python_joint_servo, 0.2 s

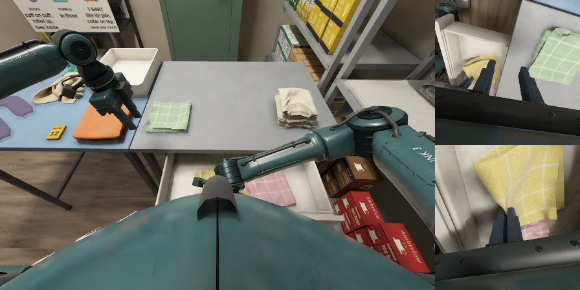R joints 70 17 -114 108 48 -74 4, 341 -34 771, 22 -3 -98, 96 18 21, 3. L joints 79 55 -80 97 93 -85 -50, 479 248 975, 0 -21 -98, 100 -1 0, 40. Torso joints 426. Base. Head 0 53. Camera 104 0 1346, 61 0 -79, 0 -100 0
right.servo_j([1.218, 0.301, -1.993, 1.887, 0.838, -1.291, 0.070])
right.gripper.move(0.003)
left.servo_j([1.387, 0.962, -1.392, 1.688, 1.630, -1.477, -0.865])
left.gripper.move(0.040)
torso.move(0.426)
base.move(0.000, 0.000, 0.000)
head.move(0.000, 0.919)

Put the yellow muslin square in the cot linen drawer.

right.servo_j([1.196, 0.304, -1.998, 1.869, 0.852, -1.270, 0.053])
right.gripper.move(0.005)
